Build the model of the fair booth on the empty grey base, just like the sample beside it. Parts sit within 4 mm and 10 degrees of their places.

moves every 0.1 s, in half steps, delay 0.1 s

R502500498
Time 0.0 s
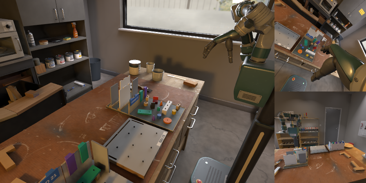C529 R596558442501600499417501556096t515488623i521606624m504606625r487607622l472604602e644510506

R502496498
R502484498e500486500
R504470500e500468500
R504458500e500458500
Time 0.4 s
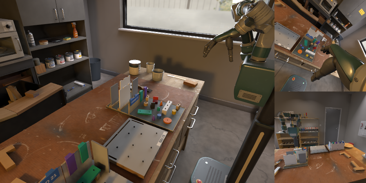C529 R596554442501600499417501556096t515488623i521606624m504606625r487607622l472604602e644507506

R502450498e502456500
R502450498e502456498
R502452498e500458500
R502456498e500458500
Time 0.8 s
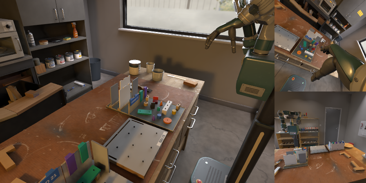C529 R596544442501600499417501556096t515488623i521606624m504606625r487607622l472604602e644498506

R502460498e500458500
R502460498e500458500
R502458498e500458500
R502458498e500458500
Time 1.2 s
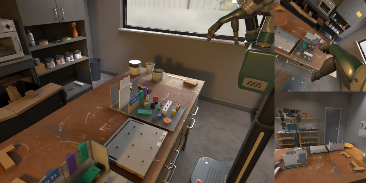C529 R596535442501600499417501556096t515488623i521606624m504606625r487607622l472604602e644488506

R502460500e500458500
R502464500e498458500
R502472498e498460502
R502484498e498476500
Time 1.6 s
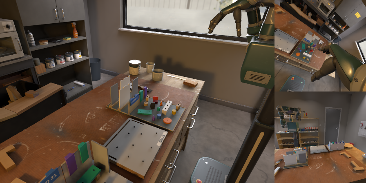C529 R596527442501600499417501556096t515488623i521606624m504606625r487607622l472604602e644479506

hold
hold
hold
hold
B500501501
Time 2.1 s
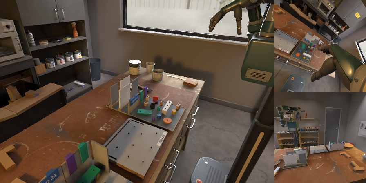C529 R596527442501600499417501556096t515488623i521606624m504606625r487607622l472604602e644479506

B501505504
B501512510
B502520517
B503527524
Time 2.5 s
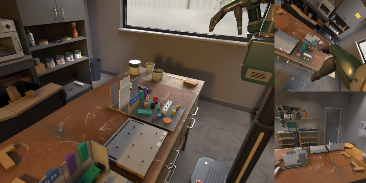C529 R595526439500600499416501555096t515488623i521606624m504606625r487607622l472604602e640479502

B503534529
B503540534
B503546539
B504550543
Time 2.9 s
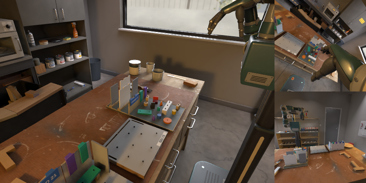C529 R586527419501600499412501547096t515488623i521606624m504606625r487607622l472604602e625479485

B504554546
B504556549
B504559551
B504560552
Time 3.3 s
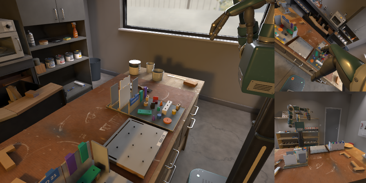C529 R578527389501600499406501534096t515488623i521606624m504606625r487607622l472604602e607479459

B504560552
R504500498 B504559551
B504558549
B504555547
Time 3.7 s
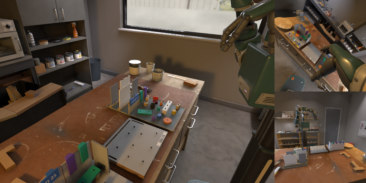C529 R575527354501600500402501519096t515488623i521606624m504606625r487607622l472604602e592479428

B504551544
B504547541
B503542536
B503536531
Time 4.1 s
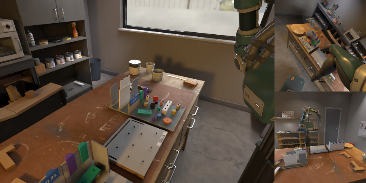C529 R576527325501600500400501506096t515488623i521606624m504606625r487607622l472604602e584479402

B503529525
B502522520
B501515513
B501507506
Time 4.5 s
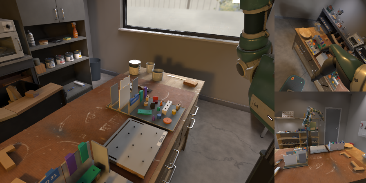C529 R578527309501600500400501499096t515488623i521606624m504606625r487607622l472604602e581479389

hold
hold
hold
hold
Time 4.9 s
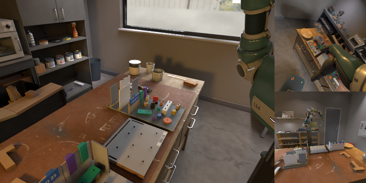C529 R578526309501600500400501498096t515488623i521606624m504606625r487607622l472604602e580479389

hold
hold
Rr500498500
Ri501500500m501500500r500475500l501490505
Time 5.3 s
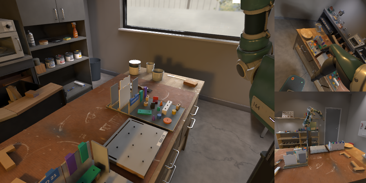C529 R578527308501600500400501498096t515488623i521606624m504606625r487607622l472604602e580479389

Ri502500500m502500500r501445484l504460505
Ri502500500r502441458l507438483
Rr502463446l506449456
Rr501488463l503477457
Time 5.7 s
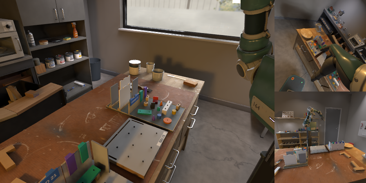C529 R578527308501600500400501498096t515488623i523605624m506606625r489544592l477549598e580479389

Rl500498474
Rr500501497l500500494
R500498502t500503501i500494501m500497500r501500498l500500496
R493488513500502500500t500509501i500488501m500491500e513490517
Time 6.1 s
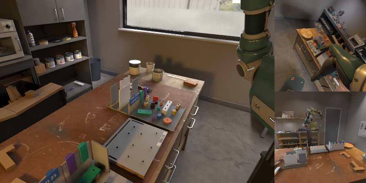C529 R578527308501600500400501498096t515488623i523606624m506606625r490540567l478539562e580479389

R484480529500506500500t500511501i501486501m500488500e527482534
R468480553500512500500t500511500i501488500m500488500e522482552
R454486574500518500500t500511500i500489500m500488500
R444494585500520500500t500513500i500489500m500488500
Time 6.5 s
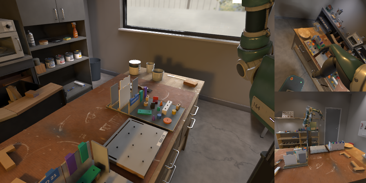C529 R573523316501600500400501505075t515501624i524588626m506592625r491540566l478539560e583476399

R439498589500520500500t500514500i500489500m501488500
R439500587500520500500t500512500i500490500m501488500
R443500587502520502500t500510500i500495500m500493500e490510573
R445498587502520502500t500502500i500497500m500495500e496512571
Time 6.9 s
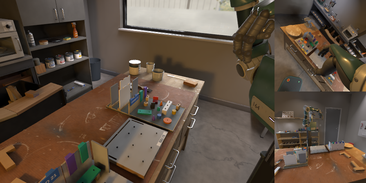C529 R559523335502600499402502520045t515516624i524575626m507577625r491540566l478539560e579478415

R444496585500520502500t500502500m500497500e493516569
R442500585500520500500t500503499i500496499m500497499e497516564
R442502585502522500500t501516497i499491498m500492498r500501498l501501498e505514562
R445504587502522500500t500502500i500498500m500498500r499500500l501500500e505518560
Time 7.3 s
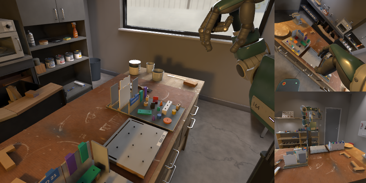C529 R546523355501600499406502534036t515521624i524571625m506573625r491540566l478539560e579481430

R449512586502522502500t500497501i500503501m500502501
R456530584502522502500m500504501l500500501
R468548581500522500500r500500501
R482566572500522500500
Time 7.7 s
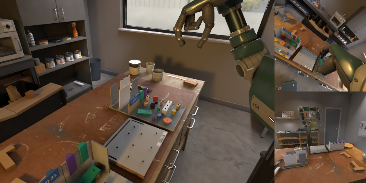C529 R535528374501600499413501549036t515521624i524572626m506573625r490540566l479539560e578487443

R493578565502522502500e500528546
R501586558502522502500e501526540
R504588554500520500500e497530540
R504588554500520500500
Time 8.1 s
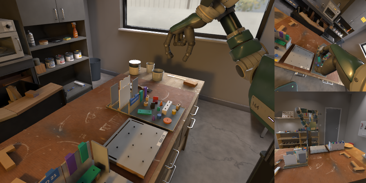C529 R533543387500600499421501561037t515521624i524572626m506573625r490540566l479539560e578492450

R504590556502520500500
R504590554502520500500
R506590554500520500500
R506588554500520500500e495542535
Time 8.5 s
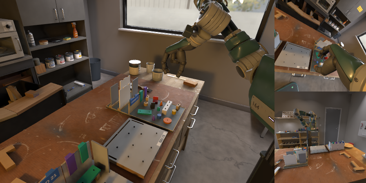C529 R534565400501600499432501574037t515521624i524572626m506573625r490540566l479539560e575502460

R504588554500520500500e493546533
R504588554502520502500e487558535
R504590554502520502500e487562537
R504590554500520500500e493558535
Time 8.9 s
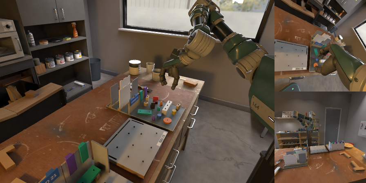C529 R534584413500600500444500583037t515521624i524572626m506573625r490540566l479539560e573513467

R504588554500520500500e499554532
R504588554500520500500e501570536
R504588554500520500500e505596542
R504588554500520502500e513602543
